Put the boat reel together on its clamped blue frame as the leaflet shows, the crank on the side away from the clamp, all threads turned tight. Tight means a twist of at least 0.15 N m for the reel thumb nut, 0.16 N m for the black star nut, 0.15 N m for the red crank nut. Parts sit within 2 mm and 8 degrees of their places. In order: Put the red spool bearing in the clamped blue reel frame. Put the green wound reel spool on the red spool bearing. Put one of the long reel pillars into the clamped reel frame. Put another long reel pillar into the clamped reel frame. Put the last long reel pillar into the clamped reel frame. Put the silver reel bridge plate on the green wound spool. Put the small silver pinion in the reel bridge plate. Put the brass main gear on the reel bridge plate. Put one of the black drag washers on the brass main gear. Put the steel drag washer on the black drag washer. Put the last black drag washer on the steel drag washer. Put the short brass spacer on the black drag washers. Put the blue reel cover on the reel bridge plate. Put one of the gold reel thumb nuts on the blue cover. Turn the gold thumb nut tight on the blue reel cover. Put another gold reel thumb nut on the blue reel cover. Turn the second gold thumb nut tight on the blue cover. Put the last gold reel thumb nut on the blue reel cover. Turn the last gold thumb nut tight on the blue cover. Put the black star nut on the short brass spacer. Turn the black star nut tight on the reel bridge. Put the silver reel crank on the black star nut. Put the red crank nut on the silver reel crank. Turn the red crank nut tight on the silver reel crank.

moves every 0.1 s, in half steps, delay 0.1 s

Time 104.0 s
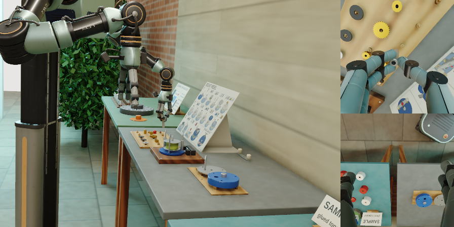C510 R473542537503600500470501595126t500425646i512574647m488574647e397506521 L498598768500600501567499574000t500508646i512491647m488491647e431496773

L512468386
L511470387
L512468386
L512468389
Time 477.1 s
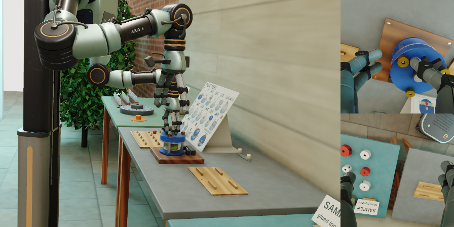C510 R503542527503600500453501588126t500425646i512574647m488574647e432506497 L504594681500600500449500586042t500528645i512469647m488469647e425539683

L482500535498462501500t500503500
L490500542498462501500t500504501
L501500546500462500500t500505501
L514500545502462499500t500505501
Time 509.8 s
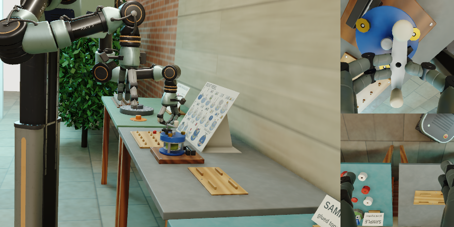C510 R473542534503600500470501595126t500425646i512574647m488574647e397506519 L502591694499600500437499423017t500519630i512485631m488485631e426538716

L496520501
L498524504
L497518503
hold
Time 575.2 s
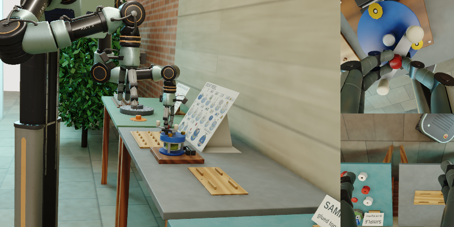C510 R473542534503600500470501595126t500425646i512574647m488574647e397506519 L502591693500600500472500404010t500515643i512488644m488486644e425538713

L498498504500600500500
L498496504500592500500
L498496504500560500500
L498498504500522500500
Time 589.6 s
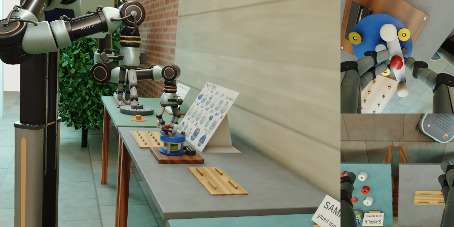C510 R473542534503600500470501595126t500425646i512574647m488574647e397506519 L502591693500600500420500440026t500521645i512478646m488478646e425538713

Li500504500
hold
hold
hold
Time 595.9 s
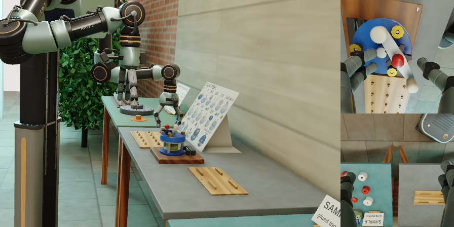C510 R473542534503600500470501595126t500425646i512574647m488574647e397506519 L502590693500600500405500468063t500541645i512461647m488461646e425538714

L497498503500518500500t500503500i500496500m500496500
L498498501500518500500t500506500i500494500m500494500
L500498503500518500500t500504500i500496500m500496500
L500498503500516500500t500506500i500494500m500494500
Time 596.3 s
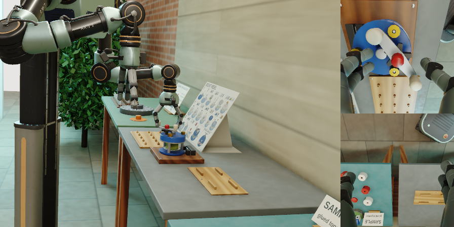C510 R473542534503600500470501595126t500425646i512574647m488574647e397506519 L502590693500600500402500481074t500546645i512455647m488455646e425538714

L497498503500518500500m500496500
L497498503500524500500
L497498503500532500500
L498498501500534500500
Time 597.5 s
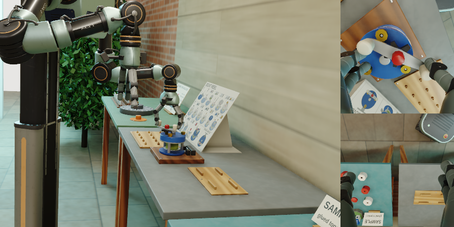C510 R473542534503600500470501595126t500425646i512574647m488574647e397506519 L502590694500600500408500539086t500552645i512447646m488450646e425538714

L496498498498534501500i500505500
L496498498498534501500
L494498499498532501500i500505500
L494498499499524498500t500499500i500506500
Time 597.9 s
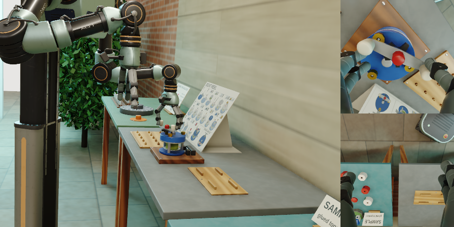C510 R473542534503600500470501595126t500425646i512574647m488574647e397506518 L502590694500600500418500557086t500552645i512447646m488450646e426538714

hold
Li500507500
hold
L494498499498506501500
L494498499498512501500i500508500
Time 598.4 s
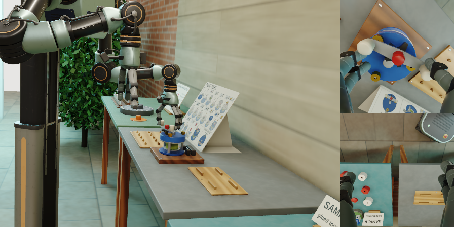C510 R473542534503600500470501595126t500425646i512574647m488574647e397506518 L502590694500600500423500564086t500552645i512447646m488450646e425538714

L494498499498520501500
L494498499500526500500
L493498501500526500500t500498500i500509501
L493498501498524501500
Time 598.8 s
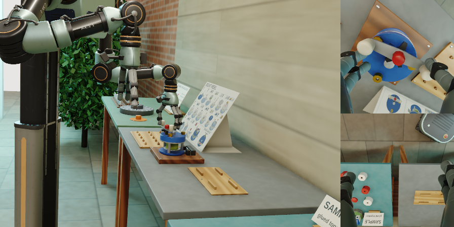C510 R473542534503600500470501595126t500425646i512574647m488574647e397506518 L502590694500600500428500570086t500552645i512448646m488450646e425538714

L493498501498522501500
L493498501500518500500
Li500510500
Lt500498500
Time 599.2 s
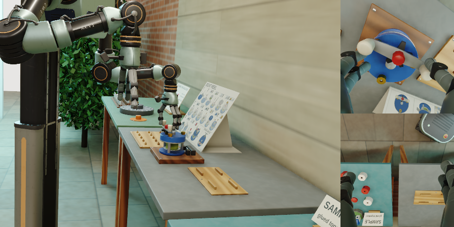C510 R473542534503600500470501595126t500425646i512574647m488574647e397506518 L502590694500600500437500577086t500552645i512448647m488450646e425538714

L493498501498506501500i500511500
hold
Lt500497500i500511500
L493498501498504501500
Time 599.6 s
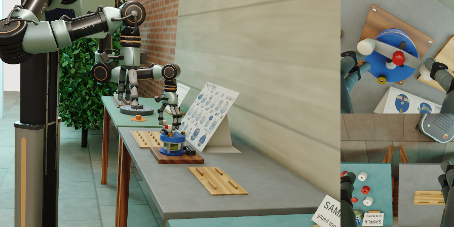C510 R473542534503600500470501595126t500425646i512574647m488574647e397506518 L502590693501600500437500578086t500552645i512448647m488450646e425538714

L493498501500492500500i500512500
L493494501500480500500
L494476502501482502500
L494452502t500501500
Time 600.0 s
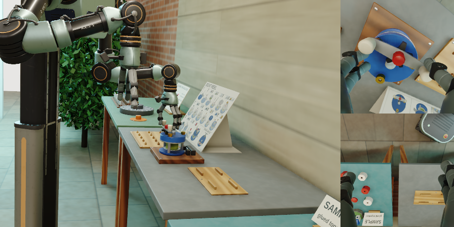C510 R473542534503600500470501595126t500425646i512574647m488574647e397506518 L502590693501600500431500572082t500550645i512451647m488450646e425538714

L496430501498500501500
L498420501t500502500i500499500
L501426502i500493500
L501444502i500491500
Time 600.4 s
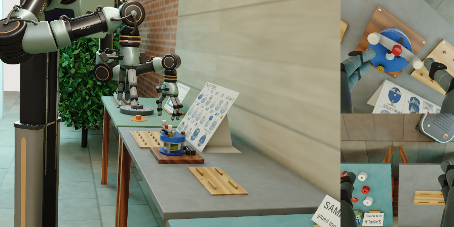C510 R473542534503600500470501595126t500425646i512574647m488574647e397506518 L501577693500600500429500570079t500551645i512459647m488450646e428538716

L498470501
Li500496500
Li500498500
hold
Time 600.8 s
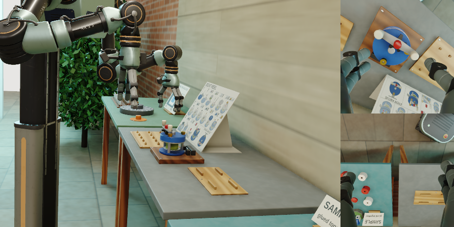C510 R473542534503600500470501595126t500425646i512574647m488574647e397506519 L502570693500600500429500570084t500552645i512451647m488450646e430537718

hold
hold
hold
hold
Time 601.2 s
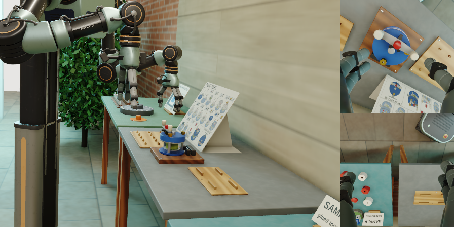C510 R473542534503600500470501595126t500425646i512574647m488574647e397506519 L502570693500600500429500570085t500552645i512450647m488450646e431537718

hold
hold
hold
hold
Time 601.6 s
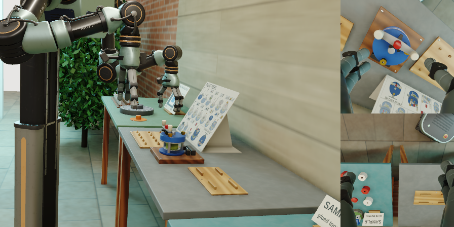C510 R473542534503600500470501595126t500425646i512574647m488574647e397506519 L502570693500600500429500570085t500552645i512450647m488450646e431537718

done
